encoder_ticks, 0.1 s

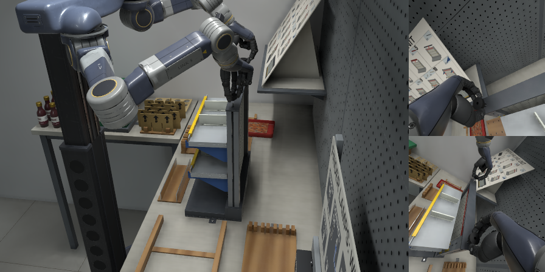R joints 52 84 -70 93 103 -78 -31, 484 -155 432, 1 0 -100, 34 94 0, 22, tips 16 28 124, 23 66 125, 6 64 125, -10 42 58, -22 41 53. L joints 47 95 -78 113 63 -90 75, 482 166 430, 0 0 -100, -98 -18 0, 23, tips 15 -27 124, 24 -64 125, 6 -65 125, -10 -42 59, -21 -40 53. Torso joints 830. Base. Camera 617 -1228 912, -18 85 -50, 98 18 -4
2644,3009,1247,3105,3226,1166,1701,22,16,28,124,23,66,125,6,64,125,-10,42,58,-22,41,53,2584,3131,1159,3338,2770,1026,2902,23,15,-27,124,24,-64,125,6,-65,125,-10,-42,59,-21,-40,53,830,0,0,2048

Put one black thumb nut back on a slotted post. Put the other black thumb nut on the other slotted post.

2644,3001,1242,3103,3219,1170,1696,7,16,37,122,23,60,124,6,62,124,-10,43,56,-22,41,51,2582,3124,1150,3338,2760,1030,2906,7,15,-36,122,23,-60,124,6,-60,123,-10,-43,57,-21,-41,52,830,0,0,2048
